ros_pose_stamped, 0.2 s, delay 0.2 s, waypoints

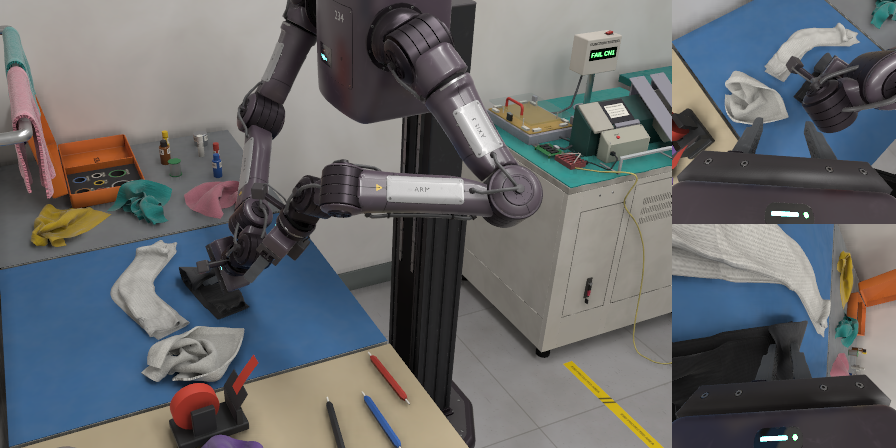R 432 -35 817, 33 -71 -63, 11 -63 77, 18. L 381 192 964, 41 -41 -81, -71 -71 0, 59. Base. Camera 734 1334 1744, -36 -79 -50, -91 41 -1
right_pose: {position: {x: 0.4321, y: -0.0346, z: 0.8166}, orientation: {x: 0.893, y: 0.121, z: 0.130, w: 0.413}}
right_gripper: {position: 0.0182}
left_pose: {position: {x: 0.3807, y: 0.1924, z: 0.9641}, orientation: {x: 0.880, y: -0.364, z: 0.282, w: 0.115}}
left_gripper: {position: 0.0589}
base: {forward: 0.0000, left: 0.0000, turn_left: 0.000}

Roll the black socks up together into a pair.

right_pose: {position: {x: 0.4331, y: -0.0372, z: 0.8206}, orientation: {x: 0.894, y: 0.118, z: 0.130, w: 0.412}}
right_gripper: {position: 0.0252}
left_pose: {position: {x: 0.3789, y: 0.1932, z: 0.9641}, orientation: {x: 0.882, y: -0.361, z: 0.281, w: 0.114}}
base: {forward: -0.0004, left: -0.0001, turn_left: 0.000}
